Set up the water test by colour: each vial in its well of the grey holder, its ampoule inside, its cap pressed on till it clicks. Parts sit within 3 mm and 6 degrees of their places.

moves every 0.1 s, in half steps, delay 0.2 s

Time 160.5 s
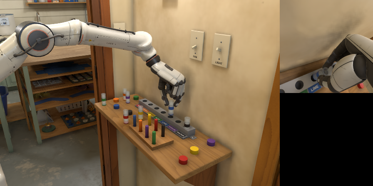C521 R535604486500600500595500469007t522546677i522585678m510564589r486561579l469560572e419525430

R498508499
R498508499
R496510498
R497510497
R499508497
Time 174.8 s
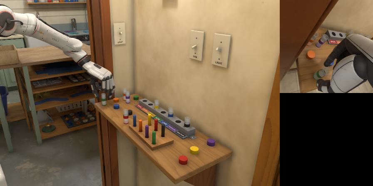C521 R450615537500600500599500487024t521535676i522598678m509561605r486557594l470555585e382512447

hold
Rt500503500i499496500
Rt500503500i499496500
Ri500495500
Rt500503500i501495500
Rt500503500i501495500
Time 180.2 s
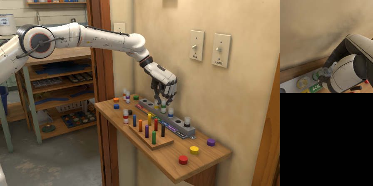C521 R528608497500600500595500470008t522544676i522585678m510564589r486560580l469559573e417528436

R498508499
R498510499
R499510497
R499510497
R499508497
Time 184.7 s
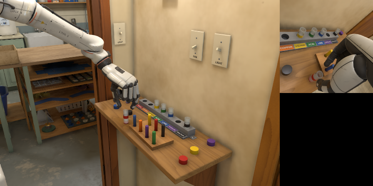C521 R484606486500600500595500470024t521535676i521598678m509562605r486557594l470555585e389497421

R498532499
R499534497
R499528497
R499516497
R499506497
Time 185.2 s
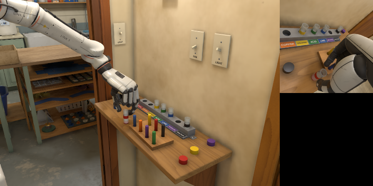C521 R484613487500600500595500470024t521535676i521598678m509562605r486557594l470555585e391499423

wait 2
Rt500502500i500498500
Rt500504500i500496500
Rt500504500
Rt500504500i500496500
Rt500503500i500496500
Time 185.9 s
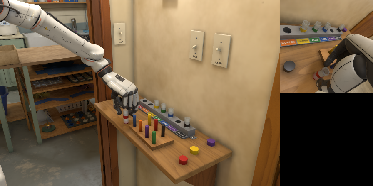C521 R484615486500600500595500470021t521537676i522597678m509562605r486557594l470555585e392500424

Rt500503500i500496500
Rt500503500i500496500
Rt500503500i500496500
Rt500503500i500496500
Rt500503500i500495500
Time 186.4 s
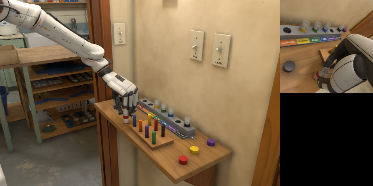C521 R484615486500600500595500470013t522542676i522591678m509562605r486557594l470555585e392500424

Rt500504500i500495500
Rt500499500i500499500
Rt500503499i500496499m500500499r500500499l500500499
Rt500508498i501492497m500500496r500500496l500501497
R499496497t501512497i502490497m500499495l501501496
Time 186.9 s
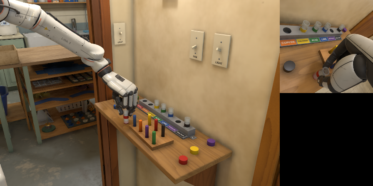C521 R484615486500600500595500470009t522544677i522587679m509562605r486557594l470555585e392500424

R500484500t501511497m500500495r500500496l501501496
R502470505t501511497i501490497m500500495r500500496l501501496
R512452527498496499500i501490497m500500496r500500496
R526444550498494499500m500500496r500501496l501501497
R536452572500492500500m500500496r500501496l500501497
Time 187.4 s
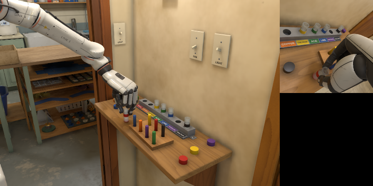C521 R484612487500600500595500470007t522546676i523586678m509562599r486557589l470557579e391499423

R542464585502490501500t501509498i501491498m500500496r500501496l500501497
R544474591500488500500t501511497i501490497m500500496r500501496l500501497
R544480591501488498500m500500496r499501497l500501497
R542486585503490499500m500501497r499501497
R540490580503492499500m500501497r499502498
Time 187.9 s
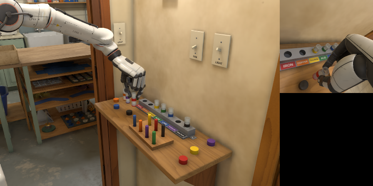C521 R494601507499600498597500478007t522546676i522586678m509562593r486558583l470558574e398508433

R536500572503492497500
R531514564503494497500
R524522545503496497500
R514524523503496499500
R507512505
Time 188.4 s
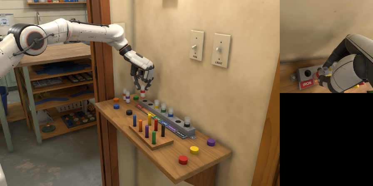C521 R504600528500600498599500485007t522546676i522586678m510563589r485560580l469559572e407531448

R503502499
Rt501507498i501493498m500501500r500501499
R499498497t501504499i501496499m500500501r500501500l500500501
Rm500500503r500500502l501499502
R500500496m500499504
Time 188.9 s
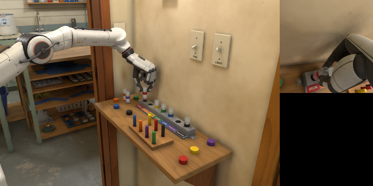C521 R506604532500600499599500487007t522546676i522586678m510563589r485560580l469559572e409536450

R500506496r500499502l501499502
R500508496
R500510496
R500510496
R500510496
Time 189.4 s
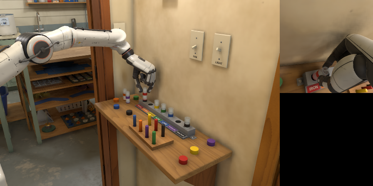C521 R506605532500600499599500487008t522545676i522586678m510563592r486560582l469558575e409536450

R499508497501500498500
R499508497
R499508497
R499508497
R499508497
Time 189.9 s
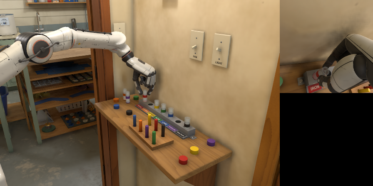C521 R506608531501600500599499487008t522545676i522586678m510563593r486560583l469558575e408535449

R499508497
R499508497
R499508497
R499510497
R499510497
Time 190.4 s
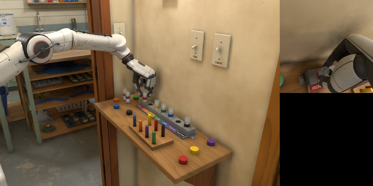C521 R506611531501600500599499487008t522545676i522586678m510563593r486560583l469558575e409536450

R499506497
hold
Rt500506499i500494498
Rt500507499i500493498m499500499r500501499l501501499
Ri501493498m500501498r500501498l500501499
Rt501503499i501497499m500500499r500500499
R500502496t500500499i500501500m500500501r500499501l500499501
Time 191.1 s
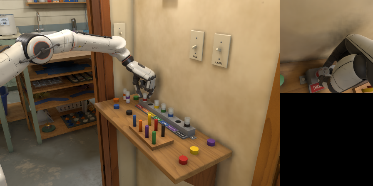C521 R506613532501600500599499487008t522545676i522586678m509563592r486560582l469558574e409536450

R500504496t500499500
R499502497t500498500i499502500m500500501
R499496497t501497500i500502500
R499492497t501496500i500504500
R501484498t500492500i500510500m500500503r500499503l501499503
R501476498i499509500r500500505l501497504
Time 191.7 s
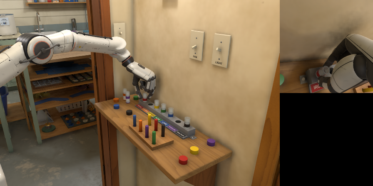C521 R506614531501600499599499487011t522543676i522588678m510563593r486559583l469558575e409536450

R499462497m500497507r500500505l501497505
R497448497502498501500m499498506r500501505l501498504
R487442505508490501500m499498506r500500503
R472444514514482502500r500500503l501500502
R457458523516478503500m500500503l500501502
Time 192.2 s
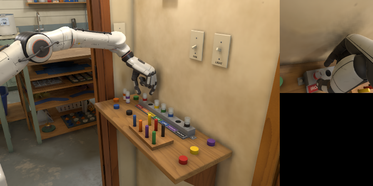C521 R506608531501600500599499487023t522536676i521598678m510561598r486559588l470555580e408534449

R450472531520474504500m500501503r500499502
R449488532522472505500l500501502
R450496531523472503500r500499502
R451504529523472503500m500501502r500499502
R450512531524472504500
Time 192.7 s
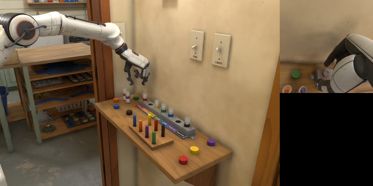C521 R495597540497599515600502509023t522535676i521599678m509560604r486558592l470555584e402518441

R455520529522474505500m500501501
R461528525518478503500
R473528517514484504500
R484526506510490502500
R496516500
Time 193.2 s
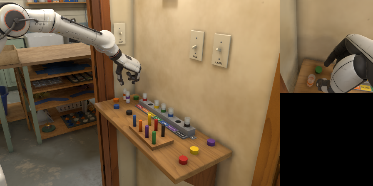C521 R482601549489594531594500534024t522535676i521599678m509561605r486557594l470555585e398511436

R499506497
hold
hold
R499500497
R497510503
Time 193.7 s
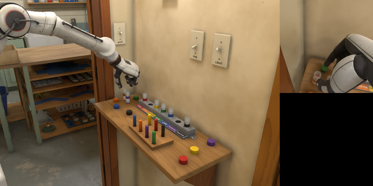C521 R480605551487593534593499538024t522535676i521599678m509561605r486557594l470555585e399511436

R495522507
R493532510
R493536510502498501500
R494528508
R497516503
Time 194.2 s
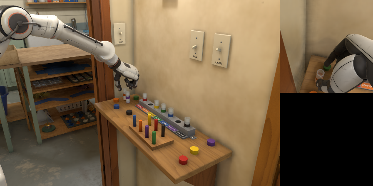C521 R479611553486593534593500538024t522535676i521599678m509561605r486557594l470555585e400513438

hold
R501498498
hold
hold
R499498497t500502500i500498500
Rt500504500i500495500
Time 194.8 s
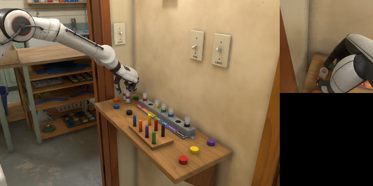C521 R479614554486593535592500539024t522535676i521599678m509561605r486557594l470555585e401516439

hold
Rt500503500i500495500
Rt500503500i500495500
Ri500495500
Rt499503500i500495500
Rt499503500i500495500
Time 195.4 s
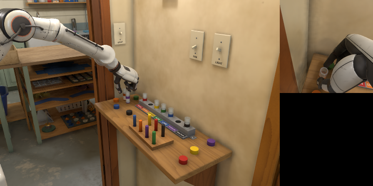C521 R479614554486593535592500539016t522540676i522593678m509561605r486557594l470555585e401516439

Rt499503500i500495500
Rt500503500i500495500
Rt500504500i500494500
Rt501502500i501497499r500500499
Rt501506498i501493497m500500497r500500497l501501497
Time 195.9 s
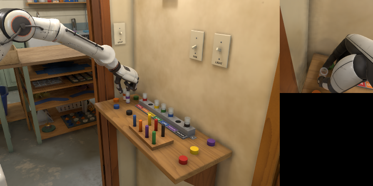C521 R479614554486593535592500539009t521543676i522586679m509562605r486557594l470555585e401516439

Rt501511497i502490496m500499495r500500496l501501496
R499496497m500500495r500500496
R499484497500502500500t501511497i501490497m500500495r500500496l501501496
R501470498i501490497m500500495r500500496
R503446497500504500500r499500496l500501497
